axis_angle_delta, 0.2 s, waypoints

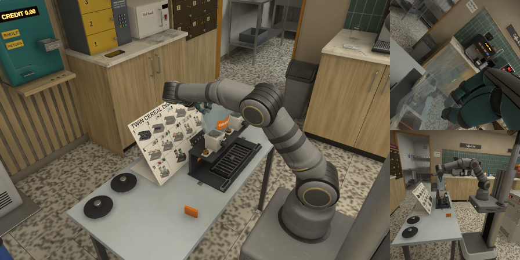R 519 -152 341, -8 -32 -94, -12 -94 33, 1, tips 13 34 104, 18 48 105, 3 47 106. Base. Camera 18 606 887, 48 -66 -57, -81 -58 -1

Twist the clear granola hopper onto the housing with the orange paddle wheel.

position: 0.0 0.0 0.0; gripper: 0.8; thumb: 0.0 -0.6 0.0; index: 0.0 0.5 0.0; middle: 0.0 0.5 0.0
base: 0.0 0.0 0.0
